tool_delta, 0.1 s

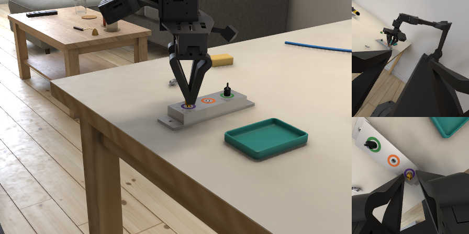R 17 234 614, 0 100 0, 5 0 -100, 22. L -328 49 768, 76 12 -64, -59 -29 -76, 66. Camera 275, 0 40 92, 100 0 0

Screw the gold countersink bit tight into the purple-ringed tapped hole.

R500500500500500449500 L500500500500500500500
